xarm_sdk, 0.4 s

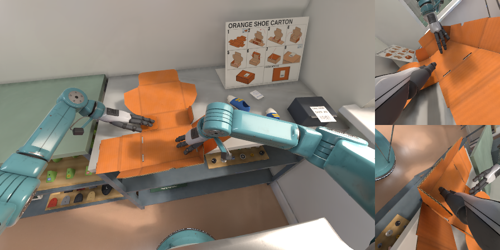R 447 -127 833, 29 -48 -83, 28 87 -40, 30, tips 56 104 74, 28 144 95, 3 153 102. L 558 162 808, 0 -6 -100, -10 99 -6, 30, tips 56 -104 75, 27 -143 97, 5 -153 102. Base. Head -10 52. Camera 150 -13 1331, 61 -11 -79, -17 -99 0
right.set_servo_cartesian([447.0, -127.4, 833.1, -154.1, 22.8, 172.9])
right.set_gripper_position(262)
right.move_thumb(55.9, 104.0, 74.1)
right.move_index(27.5, 144.4, 95.4)
right.move_middle(3.4, 152.8, 102.4)
left.set_servo_cartesian([557.6, 162.5, 808.0, -176.6, -0.3, -174.3])
left.set_gripper_position(264)
left.move_thumb(55.6, -103.6, 74.5)
left.move_index(27.0, -143.3, 96.5)
left.move_middle(5.0, -153.4, 102.5)
base.move(0.0, 0.0, 0.0)
head.move(-9.9, 52.0)

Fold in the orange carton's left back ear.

right.set_servo_cartesian([445.7, -133.6, 823.8, -149.5, 21.8, 174.0])
right.set_gripper_position(132)
right.move_thumb(55.9, 104.2, 74.2)
right.move_index(26.5, 137.4, 102.6)
right.move_middle(11.5, 147.1, 108.2)
left.set_servo_cartesian([551.4, 177.2, 825.6, -176.8, -0.1, -174.3])
left.set_gripper_position(256)
left.move_index(26.9, -143.3, 96.4)
left.move_middle(4.3, -154.4, 100.5)
base.move(0.0, 0.1, 0.0)
head.move(-9.8, 52.0)
